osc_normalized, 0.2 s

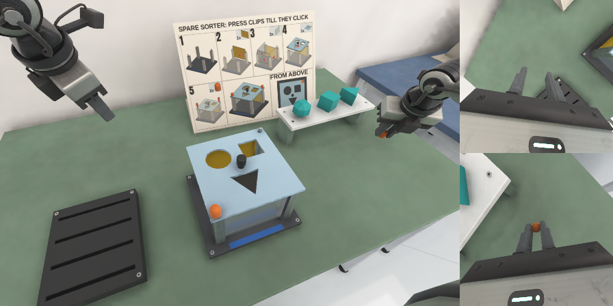R 444 -537 58, 30 -17 -94, -48 -87 1, 17. L 521 142 206, 34 -6 -94, -79 -55 -25, 38. Base. Head -14 48. Camera 116 -19 464, 65 -16 -74, -24 -97 0

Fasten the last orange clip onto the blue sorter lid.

[0.008, 0.138, 0.052, 0.000, 0.000, 0.056, 1.00, 0.000, 0.000, 0.000, 0.000, 0.000, 0.000, 0.31, 0.000, 0.000, 0.000, 0.000, 0.000]
